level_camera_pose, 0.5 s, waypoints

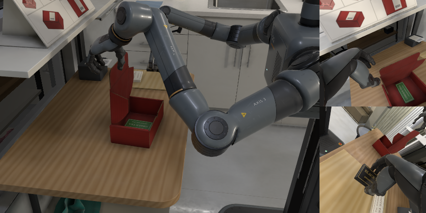R -1 618 1413, -11 99 1, -10 0 -99, 51, tips 17 11 124, 26 79 124, 6 79 125, -15 77 121. L -149 406 934, 8 94 33, 97 0 -23, 43, tips 17 -17 123, 26 -77 125, 6 -77 124, -15 -77 121. Base. Camera 1487, 0 51 86, 100 -1 0
R500655603489599501490500401051t500500500i500500500m500500500r500500500 L463602484508594533597500477043t500500500i500500500m500500500r500500500 B500500500

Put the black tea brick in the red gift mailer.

R496645553488599501482499402037t501514498i499492499m500495499r500499500 Lr500499500
